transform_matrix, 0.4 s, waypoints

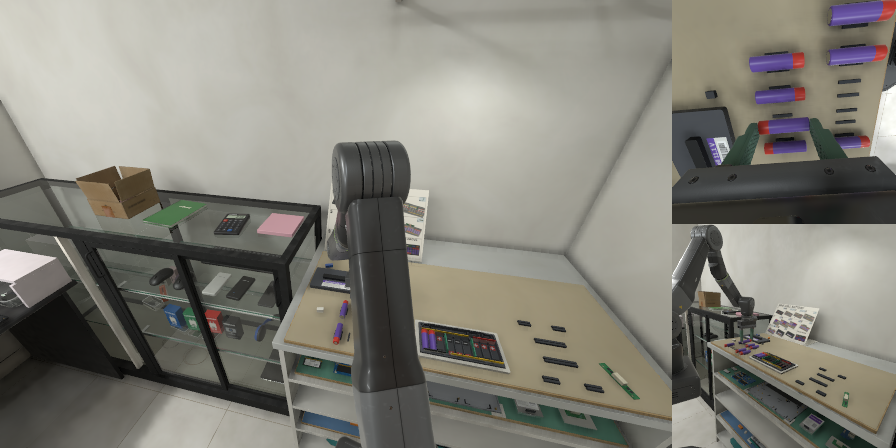R 504 197 908, 0 0 -100, -98 -17 0, 64. Base. Camera -85 36 1552, 80 33 -50, 38 -93 0
matrix: 0.173 -0.985 -0.005 0.504 -0.985 -0.173 0.001 0.197 -0.002 0.005 -1.000 0.908; gripper: 0.064
base: 0.000 0.000 0.000

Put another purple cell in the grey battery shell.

matrix: 0.184 -0.983 -0.003 0.496 -0.983 -0.184 -0.001 0.097 0.000 0.003 -1.000 0.933; gripper: 0.053
base: 0.000 0.000 0.001
